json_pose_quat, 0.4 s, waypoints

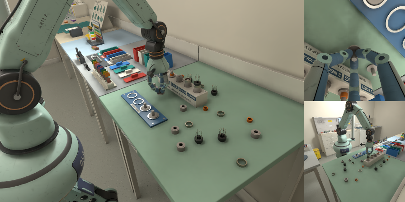R 420 215 46, 0 0 -100, -47 88 0, 7, tips 0 -12 146, 10 5 146, -10 5 146. Base. Camera 259 -559 497, 13 83 -54, 97 -22 -11
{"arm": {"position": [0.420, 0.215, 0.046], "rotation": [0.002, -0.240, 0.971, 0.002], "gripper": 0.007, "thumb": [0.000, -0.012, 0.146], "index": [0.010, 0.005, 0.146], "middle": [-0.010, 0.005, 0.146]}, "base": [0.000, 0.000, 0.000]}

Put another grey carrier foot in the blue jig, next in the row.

{"arm": {"position": [0.370, 0.210, 0.053], "rotation": [0.000, -0.102, 0.995, 0.002], "gripper": 0.000, "thumb": [0.000, -0.004, 0.142], "index": [-0.001, -0.001, 0.140], "middle": [0.001, -0.001, 0.140]}}
